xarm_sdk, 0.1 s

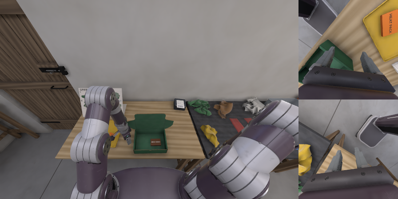R 193 -383 149, 0 1 -100, -71 70 1, 40. L 378 166 106, 0 -1 -100, 82 58 0, 81. Base. Camera 24 -2 845, 73 -1 -69, -1 -100 0
right.set_servo_cartesian([193.3, -382.6, 149.0, 179.4, 0.2, -134.8])
right.set_gripper_position(363)
left.set_servo_cartesian([377.8, 166.3, 106.1, -179.7, 0.5, 125.2])
left.set_gripper_position(736)
base.move(0.0, 0.0, 0.0)

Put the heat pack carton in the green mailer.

right.set_servo_cartesian([193.4, -382.4, 149.1, 179.5, 0.0, -134.8])
left.set_servo_cartesian([389.6, 229.5, 98.4, -180.0, 0.1, 138.7])
base.move(-0.1, -0.1, 0.0)
